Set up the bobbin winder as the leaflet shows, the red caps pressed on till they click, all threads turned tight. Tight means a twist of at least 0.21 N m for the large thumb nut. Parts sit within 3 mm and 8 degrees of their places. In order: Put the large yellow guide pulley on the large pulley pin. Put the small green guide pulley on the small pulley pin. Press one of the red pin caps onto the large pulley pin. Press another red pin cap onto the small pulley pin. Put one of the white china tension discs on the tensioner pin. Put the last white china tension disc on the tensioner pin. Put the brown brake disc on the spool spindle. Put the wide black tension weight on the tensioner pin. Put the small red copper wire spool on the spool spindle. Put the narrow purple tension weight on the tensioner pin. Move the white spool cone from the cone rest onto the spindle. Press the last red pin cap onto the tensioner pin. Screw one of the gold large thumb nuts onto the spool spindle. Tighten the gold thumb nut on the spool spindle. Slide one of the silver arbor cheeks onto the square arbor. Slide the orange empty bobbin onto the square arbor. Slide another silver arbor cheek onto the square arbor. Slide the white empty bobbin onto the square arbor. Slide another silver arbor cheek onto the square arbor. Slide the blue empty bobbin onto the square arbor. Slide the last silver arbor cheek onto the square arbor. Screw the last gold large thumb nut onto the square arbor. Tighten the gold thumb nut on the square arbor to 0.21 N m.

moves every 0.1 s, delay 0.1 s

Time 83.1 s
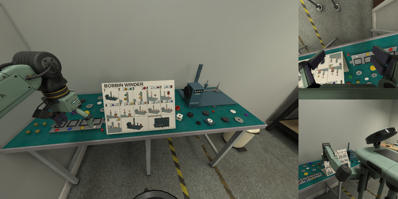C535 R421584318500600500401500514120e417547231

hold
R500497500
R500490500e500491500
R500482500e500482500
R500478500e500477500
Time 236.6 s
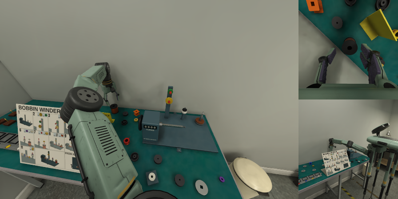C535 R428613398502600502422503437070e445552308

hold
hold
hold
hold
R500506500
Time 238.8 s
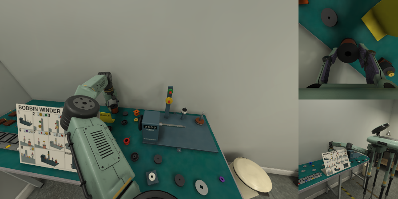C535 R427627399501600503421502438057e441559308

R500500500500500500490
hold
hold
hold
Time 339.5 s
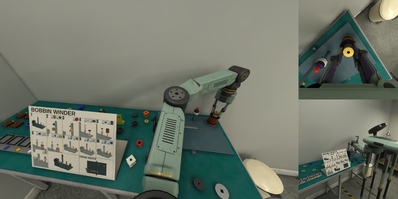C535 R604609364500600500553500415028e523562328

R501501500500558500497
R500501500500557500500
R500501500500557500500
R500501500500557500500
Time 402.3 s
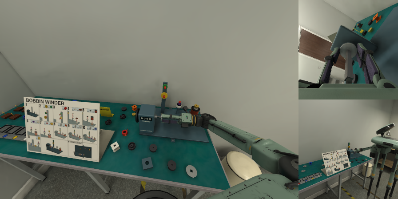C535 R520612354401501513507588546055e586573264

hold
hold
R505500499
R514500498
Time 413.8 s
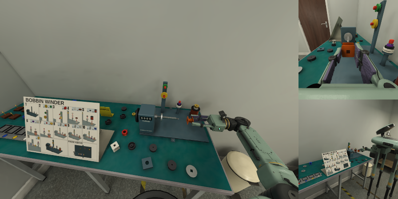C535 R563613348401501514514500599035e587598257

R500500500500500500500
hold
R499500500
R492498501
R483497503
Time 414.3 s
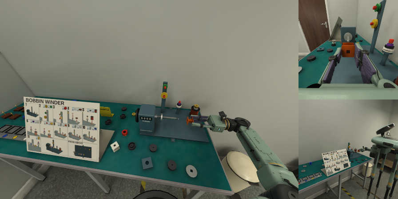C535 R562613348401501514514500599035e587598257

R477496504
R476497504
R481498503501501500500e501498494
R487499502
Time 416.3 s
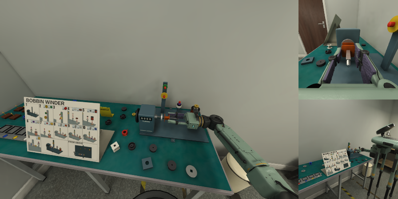C535 R528612353401501515515499599035e587600254

R479500503
R483500502e500498505
R490500501e501495502
Re501496500
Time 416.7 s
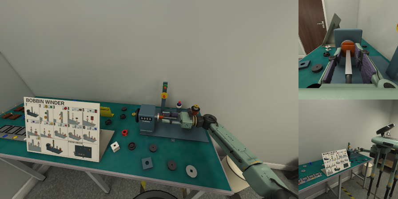C535 R520612354401501515515499599035e587600255

hold
hold
R500500500
hold
hold
hold
R499500500500500500512
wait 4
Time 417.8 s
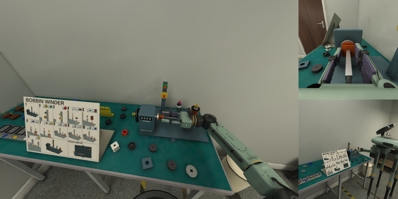C535 R520611354401502515515499599035e587599255

hold
hold
hold
R501500500
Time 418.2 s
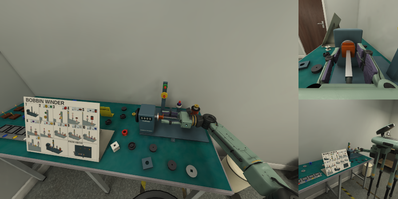C535 R520611354401501515515499599047e587599255

R508500499
R517500498
R530500496
R539500495e501496497
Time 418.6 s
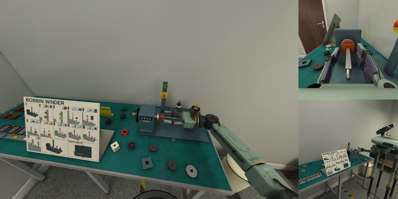C535 R527612353401502515515499599047e588599254

R546500494e501495497
R546499494500499500515e501494502
R533494495499499498500e501492500
R515487498499500497500e502487500
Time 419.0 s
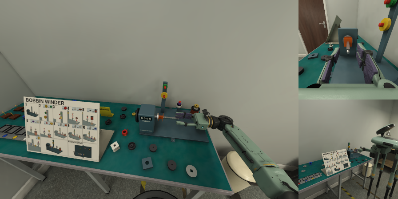C535 R544611350401502515515500599053e588597253

R488479501499501496500
R464476504499501495500
R451474505498501495500e502477498
R448474505498501495500
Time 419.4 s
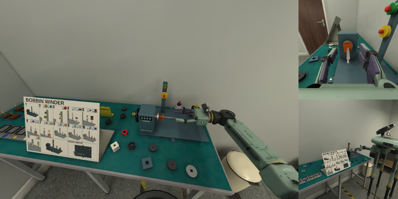C535 R533601352402509516516501599062e589589252

R449474505498501495500
R449473506499501495500e499473507
R449473506499501495500e497469513
R447473506498501495500e496470514
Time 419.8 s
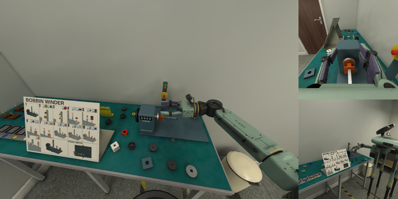C535 R512591354403517516517502599062e589578255

R449474506498501495500e494469516
R448473506498501495500e492468519
R448473506499501495500e489465521
R449474506499502496500e487466521
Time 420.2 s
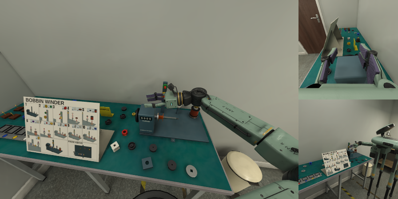C535 R491580356405525517518503598062e585565263

R449474506499502495500e484464522
R450474505498501495500e481465523
R449474505498501495500e480472526
R450474506499501496500e481481528
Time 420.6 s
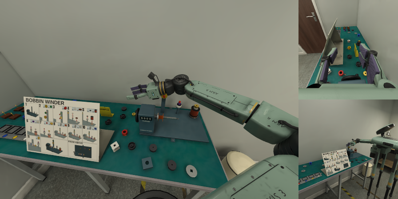C535 R472570358407531517520504598062e580553270

R451474506499501496500e481487530
R454475506499501496500e480490531
R463481504499501497500e483493525
R476487503499501498500e488496517
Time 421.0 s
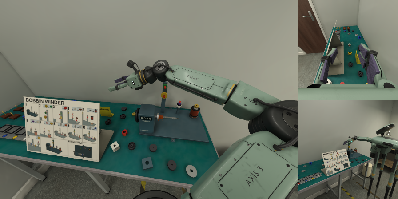C535 R451560361409538518521505598062e569546285

R488493502500501499500e494499509
Re498501503
hold
hold
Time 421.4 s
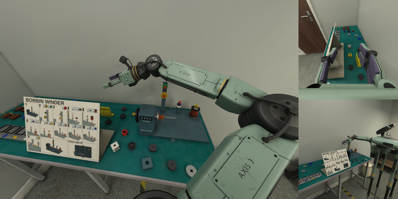C535 R448558361410539518522505597062e568545288

hold
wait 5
B500503500
B501506500
R500501500 B501510500
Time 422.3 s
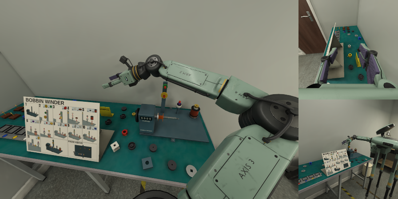C535 R448558361410539518522505597062e567545288

B502514500
B502518500
B503522500
B503525500
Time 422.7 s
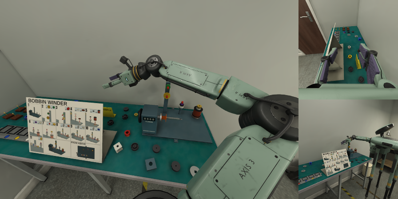C535 R448558361410539518522504597062e567545288

B503528500
B504531500
B504533500
R500500500 B504536500
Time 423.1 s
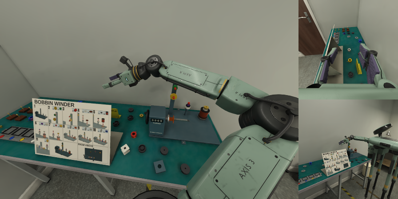C535 R448558361410539518522504597062e566545288

B504539500
B505541500
B505543500
B505544501
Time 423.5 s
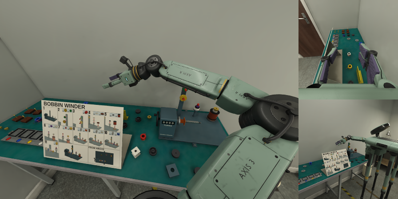C535 R448558361410539518522504597062e566545288

B505546501
B506547500
B506547500
B506547500
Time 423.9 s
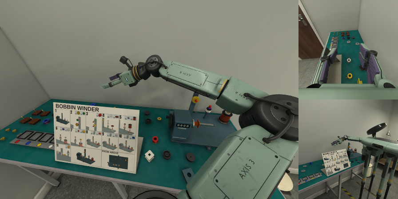C535 R448558361410539518522504597062e568545287

B506547500
B505547500
B505546500
B505546500
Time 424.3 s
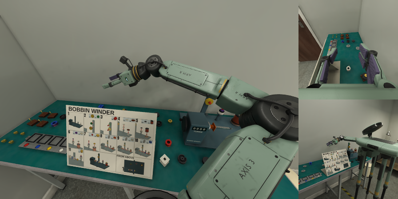C535 R448558361410539518522505597062e565545288

B506543500
B505542501
B505540501
B504537500
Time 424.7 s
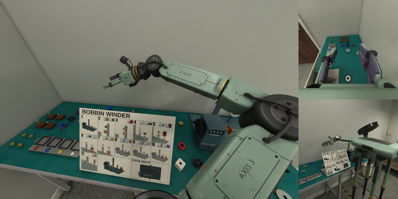C535 R448558361410539518522505597062e566545288

B504536500
B504533500
B504529500
B503526500
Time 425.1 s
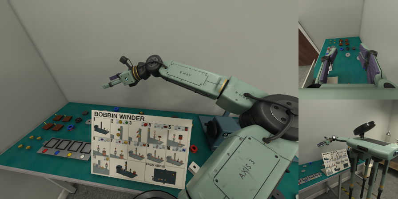C535 R448558361410539518522504597062e568545287

B503523500
B502520500
B502516500
B501512500
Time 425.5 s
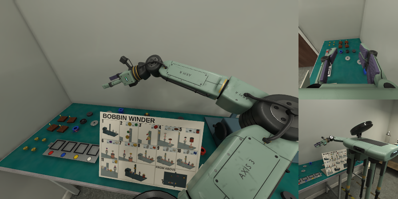C535 R448558361410539518522505597062e568545287

B501508500
B501504500
hold
hold
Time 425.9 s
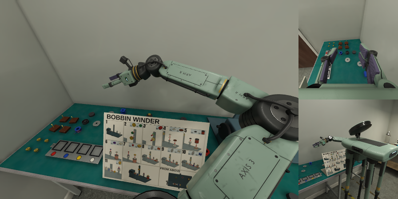C535 R448558361410539518522504597062e568545287

hold
hold
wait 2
R499501500
R496505501498499499500
